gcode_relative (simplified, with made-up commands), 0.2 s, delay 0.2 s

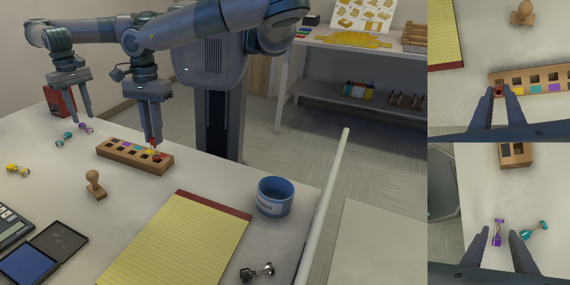R 412 -349 58, 5 11 -99, 91 -41 0, 42. L 525 -9 103, 11 8 -99, -14 -99 -10, 21. Base. Camera 1122 355 531, -80 -25 -54, -30 95 1

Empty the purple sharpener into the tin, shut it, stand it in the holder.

T1 G91 G1 X0.3 Y2.3 Z-16.7
T2 G91 G1 X-0.6 Y0.8 Z-5.4 A-0.6 B0.4 C0.5 S0.0
